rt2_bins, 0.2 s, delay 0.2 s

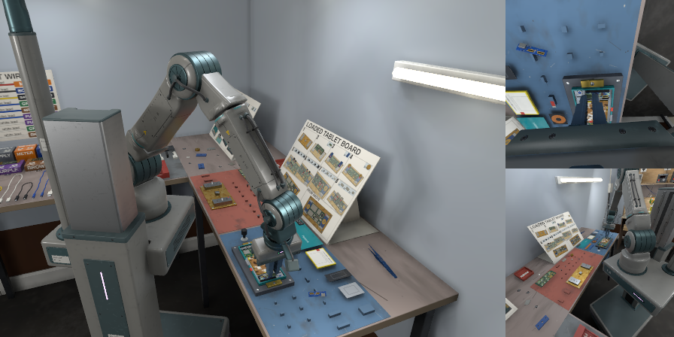R -128 -418 43, 27 9 -96, -48 88 -5, 8. Base. Camera -817 -456 636, 90 12 -41, 12 -99 0

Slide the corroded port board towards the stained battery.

0 144 132 130 127 130 128 242 128 128 128
